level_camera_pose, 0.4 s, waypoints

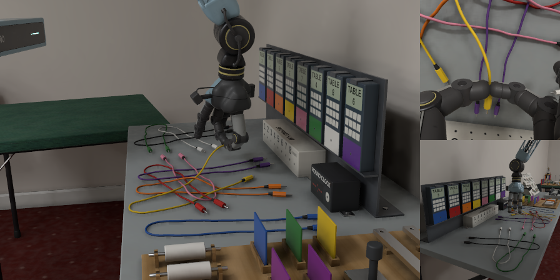R 32 340 1168, -7 99 16, -45 -17 88, 0, tips 0 -11 158, 30 98 175, 0 8 160, -30 98 175. Base. Camera 411, -1 27 96, 100 3 0
R508585542493599516455483588000t500500500i500500500m500500500r500500500 B500500500

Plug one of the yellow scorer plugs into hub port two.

R511585569494597522468478592000t500519487i500498501m500471478r500497501 B501500500
